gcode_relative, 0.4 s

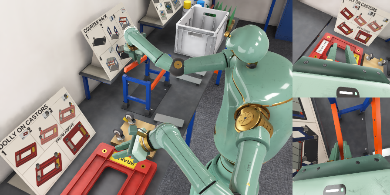R 611 -331 235, -7 -31 -95, -97 25 -1, 13. L 536 376 306, 82 1 -58, 0 -100 -1, 26. Base. Camera 339 959 1074, 13 -75 -64, -98 -18 1

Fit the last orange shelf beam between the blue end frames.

T1 G91 G1 X-2.9 Y-11.0 Z-9.9 A-0.5 B-0.2 C0.2 S0.0
